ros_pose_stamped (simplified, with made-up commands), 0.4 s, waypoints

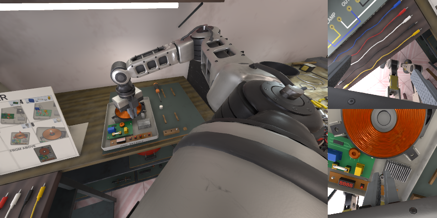R 414 -247 905, 0 0 -100, -10 -99 0, 8. L 403 295 1081, 0 0 -100, 0 -100 0, 110. Base. Head -52 45. Camera 90 -64 1286, 44 -56 -71, -79 -62 0
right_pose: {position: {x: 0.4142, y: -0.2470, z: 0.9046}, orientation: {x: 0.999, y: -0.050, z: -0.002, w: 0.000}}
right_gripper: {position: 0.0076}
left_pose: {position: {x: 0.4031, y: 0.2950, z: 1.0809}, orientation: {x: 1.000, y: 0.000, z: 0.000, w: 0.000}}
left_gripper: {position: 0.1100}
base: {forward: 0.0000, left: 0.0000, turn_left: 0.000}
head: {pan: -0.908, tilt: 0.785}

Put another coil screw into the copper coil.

right_pose: {position: {x: 0.4998, y: -0.2039, z: 0.9024}, orientation: {x: 0.996, y: 0.093, z: -0.001, w: -0.002}}
right_gripper: {position: 0.0054}
left_pose: {position: {x: 0.4030, y: 0.2951, z: 1.0809}, orientation: {x: 1.000, y: 0.000, z: 0.000, w: 0.001}}
